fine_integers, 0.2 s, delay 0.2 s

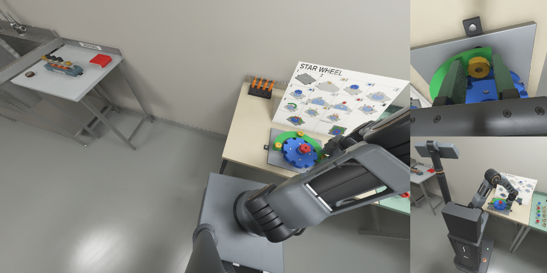R 338 -290 65, 0 0 -100, -99 14 0, 37. Base. Head 12 60. Camera 5 180 638, 49 10 -87, 21 -98 0
33842,-28964,6484,-20536,23755,-16,3715,0,0,0,2100,10488

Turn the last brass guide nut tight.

33842,-28966,6445,-28995,12041,-11,3714,3,0,-2,2094,10484
